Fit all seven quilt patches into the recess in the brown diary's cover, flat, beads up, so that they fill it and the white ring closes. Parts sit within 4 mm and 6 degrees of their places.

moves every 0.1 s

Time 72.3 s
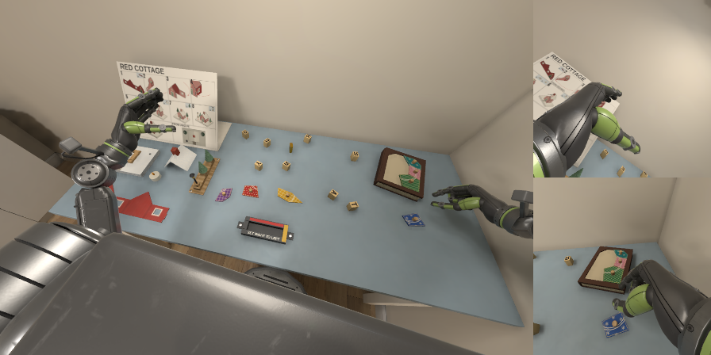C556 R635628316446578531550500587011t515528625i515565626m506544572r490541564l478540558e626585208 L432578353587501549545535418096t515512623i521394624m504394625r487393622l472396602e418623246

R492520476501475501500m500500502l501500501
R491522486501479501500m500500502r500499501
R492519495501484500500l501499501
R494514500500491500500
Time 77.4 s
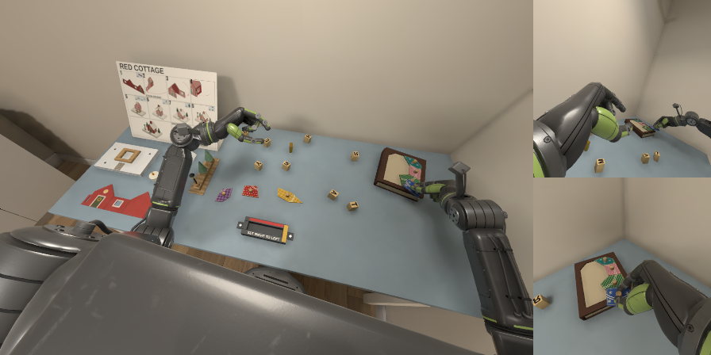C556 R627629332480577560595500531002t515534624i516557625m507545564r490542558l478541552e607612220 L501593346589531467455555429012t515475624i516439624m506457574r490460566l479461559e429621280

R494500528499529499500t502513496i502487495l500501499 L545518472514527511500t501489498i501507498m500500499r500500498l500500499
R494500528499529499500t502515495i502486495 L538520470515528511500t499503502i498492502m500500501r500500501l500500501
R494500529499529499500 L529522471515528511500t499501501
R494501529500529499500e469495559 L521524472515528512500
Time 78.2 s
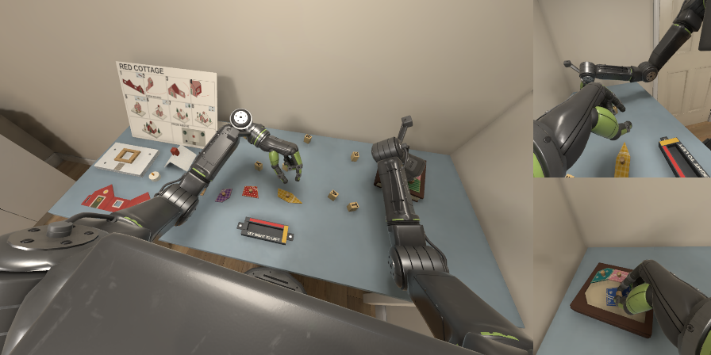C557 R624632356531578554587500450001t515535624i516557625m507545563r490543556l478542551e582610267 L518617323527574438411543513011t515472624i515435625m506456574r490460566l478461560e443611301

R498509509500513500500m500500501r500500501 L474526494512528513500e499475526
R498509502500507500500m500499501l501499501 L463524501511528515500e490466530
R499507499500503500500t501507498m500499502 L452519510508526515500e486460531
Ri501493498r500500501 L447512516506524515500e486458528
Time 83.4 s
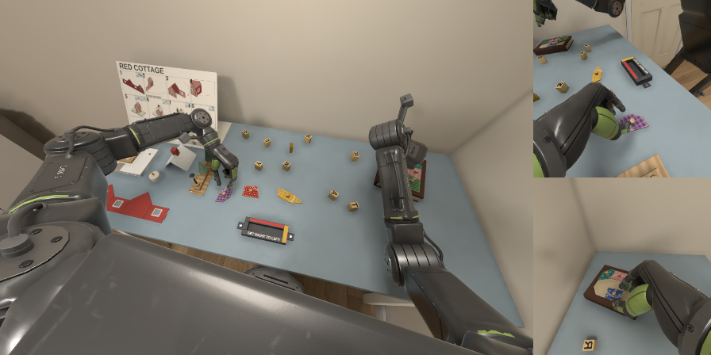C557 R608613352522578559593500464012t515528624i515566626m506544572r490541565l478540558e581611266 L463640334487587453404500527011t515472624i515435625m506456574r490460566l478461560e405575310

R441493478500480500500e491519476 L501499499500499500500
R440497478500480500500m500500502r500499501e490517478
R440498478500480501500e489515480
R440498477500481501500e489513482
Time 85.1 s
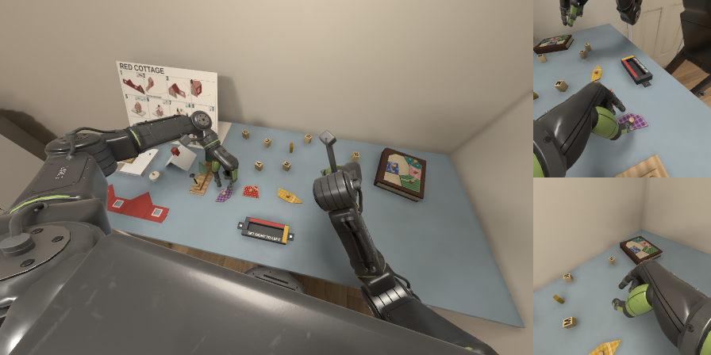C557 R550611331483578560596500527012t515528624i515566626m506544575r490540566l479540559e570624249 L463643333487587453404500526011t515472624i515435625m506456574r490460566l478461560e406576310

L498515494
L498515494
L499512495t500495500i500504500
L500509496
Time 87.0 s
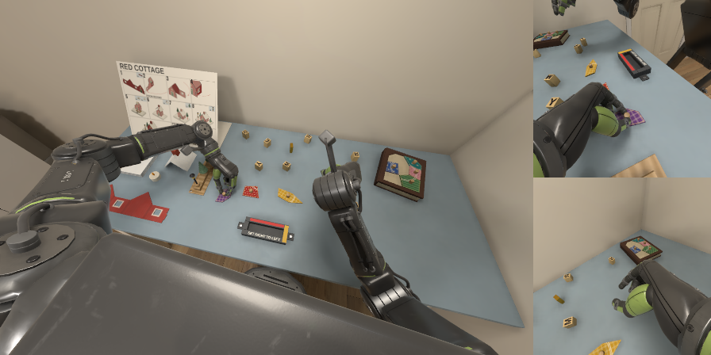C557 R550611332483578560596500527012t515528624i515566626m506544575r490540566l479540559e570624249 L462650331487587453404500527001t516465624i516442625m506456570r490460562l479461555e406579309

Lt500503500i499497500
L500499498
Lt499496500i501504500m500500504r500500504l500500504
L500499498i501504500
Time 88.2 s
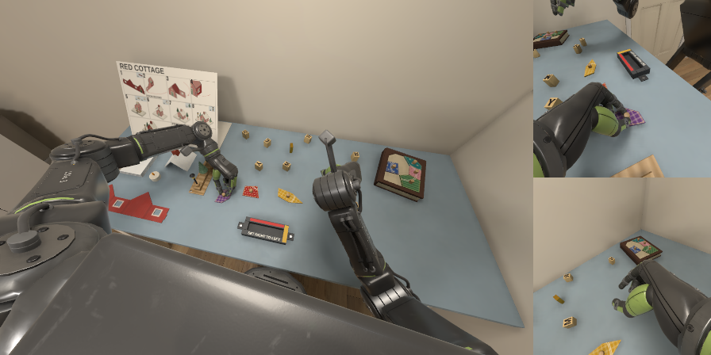C556 R550611332483578560596500527012t515528624i515566626m506544575r490540566l479540559e570624249 L462650330487587453404500526000t516464624i516443625m507456569r491460561l479460555e405579309

Lm500500497r499500497l500500498
hold
Lm500500497r500499497l500499498
Lt501491497i502510496m500500498
Lt500497499i500503499m500500501r500500501l501500500
L501499499t500501500i500499500l500501501
Lt500503500i500497500
Lt500503500i500497500
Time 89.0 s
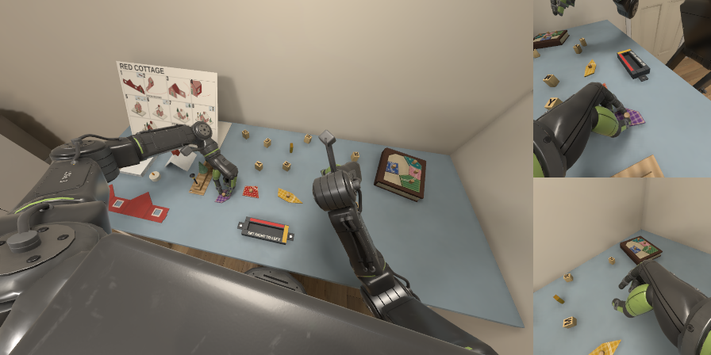C557 R550611332483578560596500527012t515528624i515566626m506544575r490540566l479540559e570624249 L462650330487587453404500526002t516466624i516441625m507456568r490460560l478460554e405579309

L500499498
L500499497t499496500i500504500m500501506r500500506l501501506
L500499497t499496500i500504500
L500499497
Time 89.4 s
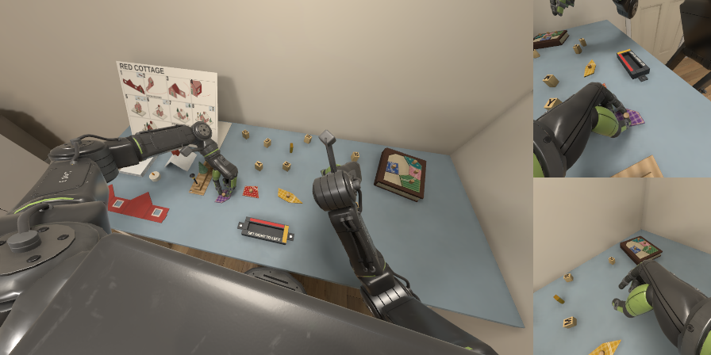C557 R550611332483578560596500527012t515528624i515566626m506544575r490540566l479540559e570624249 L462650330487587453404500526002t516466624i516441626m507457572r490460564l479462558e405579308

Lt500498499
L500500498t500493498i501508497m500500499r500499499l500499499
Lt501487496i502513495m500500497r500500497l501500497
Lt501488496i502512495
L500500499t501487495i502512495m500500497r500500497l501500497
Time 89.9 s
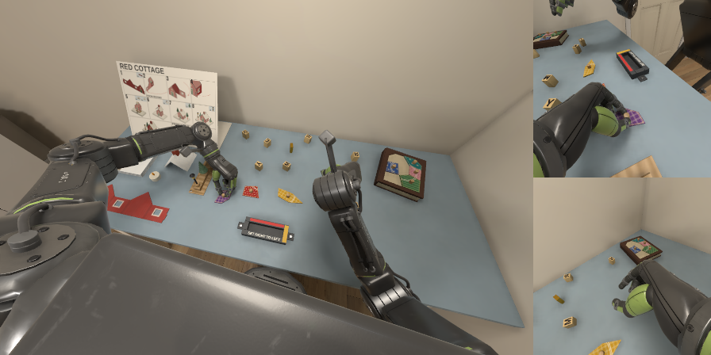C557 R550611332483578560596500527012t515528624i515566626m506544575r490540566l479540559e570624249 L462650330487587453404500526000t516465624i516443625m507456571r490460563l479461557e405579308

Lm500500497r500500497l501500497
Lm500500497
L501500499t500488496m500500497r500500497l500500498
hold
Lm500500497r500499497l500499498
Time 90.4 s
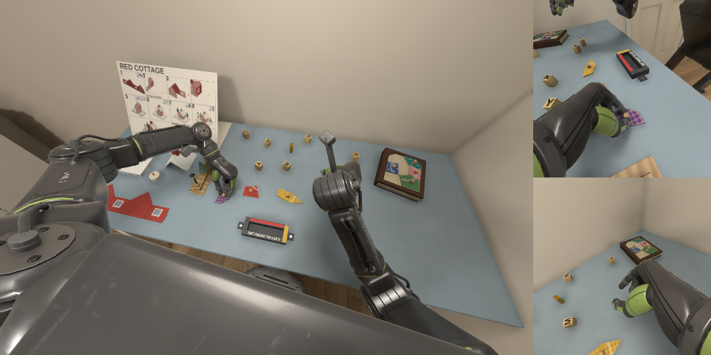C556 R550611332483578560596500527012t515528624i515566626m506544575r490540566l479540559e570624250 L462650330487587453404500526000t516464623i516443625m507456567r490460559l479461554e405579308

L501499499
L500494499
L500488498500499500500m500499497r499499499l500499499
L500479499500493500500t501492498i501508498r499499499e487487495
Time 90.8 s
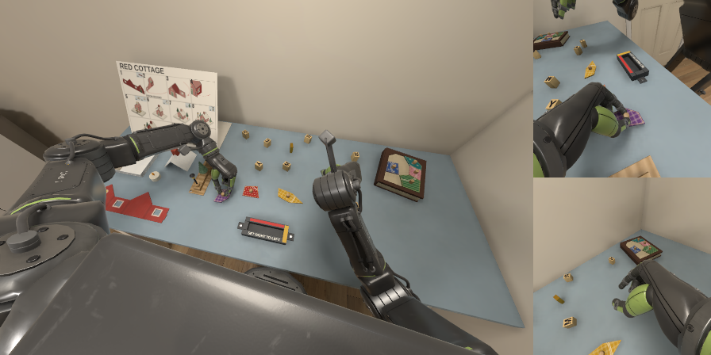C557 R550611331483578560596500527012t515528624i515566626m506544575r490540566l479540559e570624249 L462647329488587453403500525000t515464623i516443625m507456564r490459557l479460552e404578308

L500471499500486500500t501496499i501504499
L499464499500480500500m500500501r500499500l500499500
L499461499500476499500
L501460503500474499500l500500501
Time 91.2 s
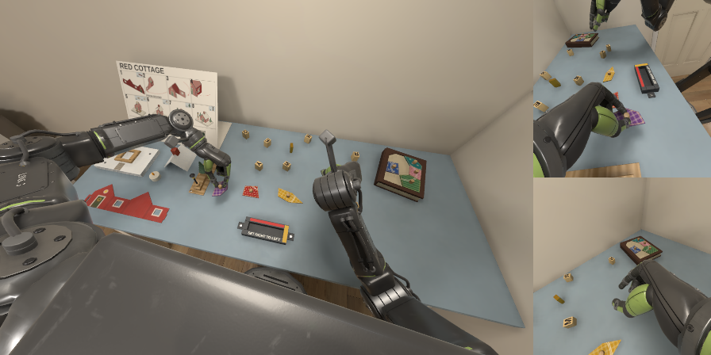C557 R550611331483578560596500527012t515528624i515566626m506544575r490540566l479540559e570624249 L462632330503587451400500494001t516465624i516442625m507455564r490458557l478459552e393570301

L505461507500474500500t500495499i500506498
L510465514500474500500i500505498
L514471520500474500500m500500501r500500501
L518478524500474500500
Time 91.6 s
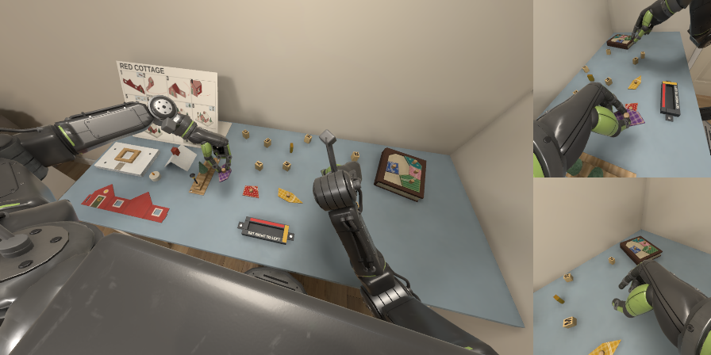C556 R550611332483578560596500527012t515528624i515566626m506544575r490540566l479540559e570624250 L467618338521587456410500457001t516465624i516442625m507455565r490458558l478459553e387563295

L520484527500474500500i501506499e501493503
L521489529500474500500t501494498i501506498
L521492529500474500500t501493498i501508498m499500499r500500499
L520495525501477500500t501491497i501509497r500499498l500499499
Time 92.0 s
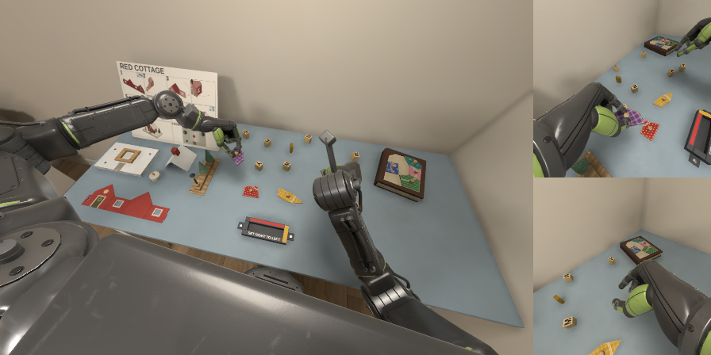C557 R550611332483578560596500527012t515528624i515566626m506544575r490540566l479540559e570624249 L476614351536587467432500426001t516465624i516442625m506455565r490458558l478459553e388561297

L517495521501481500500t501489497i502510497m500500498
L513495515500487500500t501488496i502512496l500499499
L508496510500493500500t501493498i501507498
L504498505t501495498i501505498
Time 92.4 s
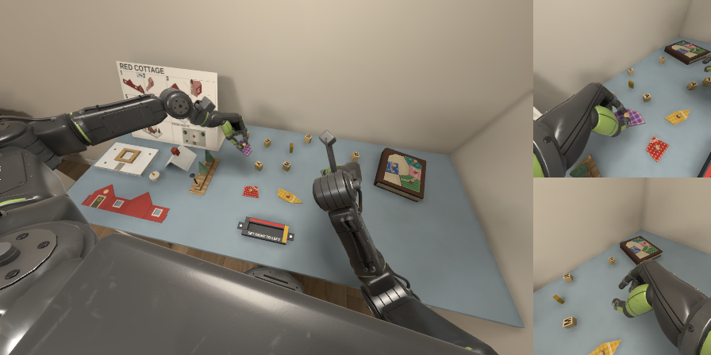C557 R550611332483578560596500527012t515528624i515566626m506544575r490540566l479540559e570624249 L481613358540587473445500417001t516464624i516443625m507455563r490457556l478458551e391562301

Li501505498m500500501r500500501l501501500
Ll501501501
Lt500495499m500500502
B500499499
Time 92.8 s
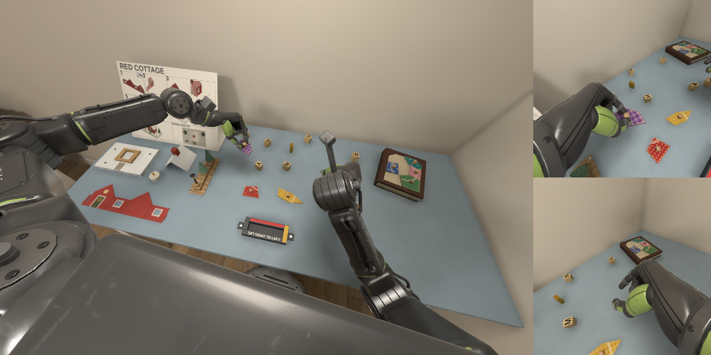C557 R550611331483578560596500527012t515528624i515566626m506544575r490540566l479540559e570624249 L481613358540587473445500417001t516465624i516442625m507455565r490457557l479459552e391562301

B501493494
B504482484
L504498498 B506468472
B507456462
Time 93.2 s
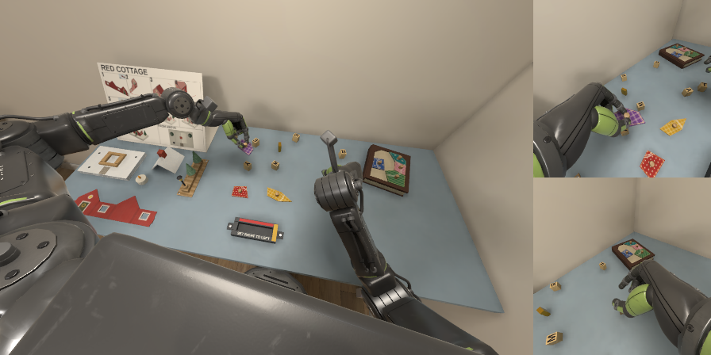C557 R551611331483578560596500527012t515528624i515566626m506544575r490540566l479540559e570624250 L483613358541587473445500417001t516465624i516442625m507455565r490457557l479459552e391562300

B508446454
B510440449
B510438446
B509438446
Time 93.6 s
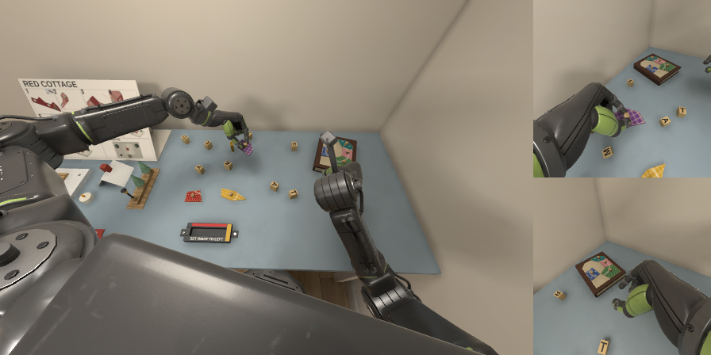C557 R550611331483578560596501527012t515528624i515566626m506544575r490540566l479540559e566624250 L481613357540587473444500417001t516465624i516442625m507455565r490457557l479459552e386562299

B508441449
B508448455
B507457462
B506468472
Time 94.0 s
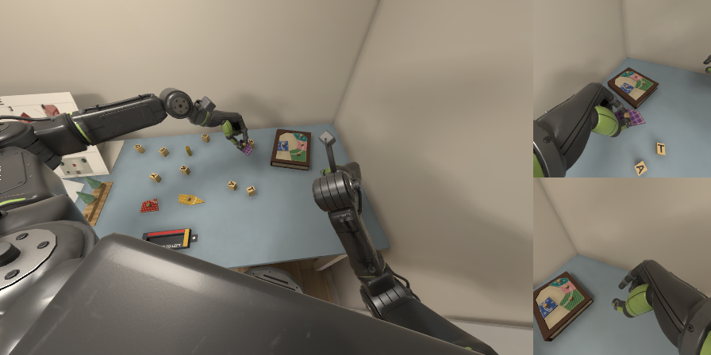C557 R549611331483578561596501527012t515528624i515566626m506544575r490540566l479540559e566624250 L480613358540588473445500417001t516465624i516442625m507455565r490457557l479459552e387562300

B504481483
hold
hold
hold
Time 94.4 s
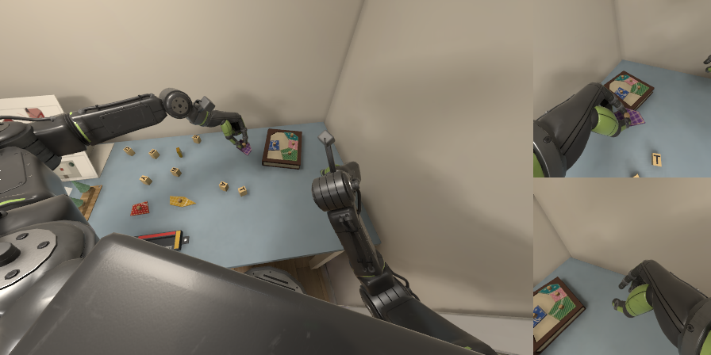C557 R549611331483578560596500527012t515528624i515566626m506544575r490540566l479540559e570624249 L480613358540587473445500417001t516465624i516442625m507455565r490457557l479459552e391562301

hold
hold
hold
hold
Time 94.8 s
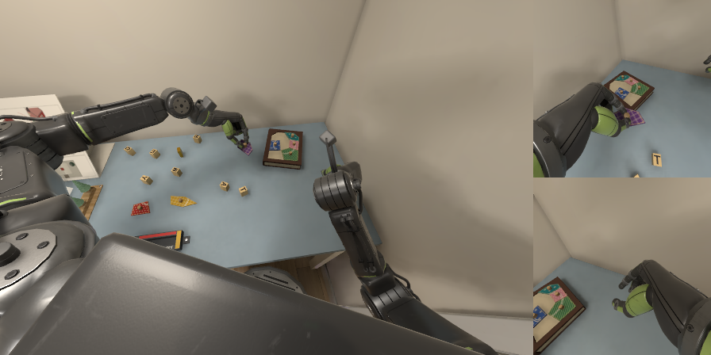C557 R550611332483578560596500527012t515528624i515566626m506544575r490540566l479540559e570624249 L481613358540587473445500417001t516465624i516442625m507455565r490457557l479459552e391562301

hold
Lt501494498r500501500
hold
L502499499500499500500
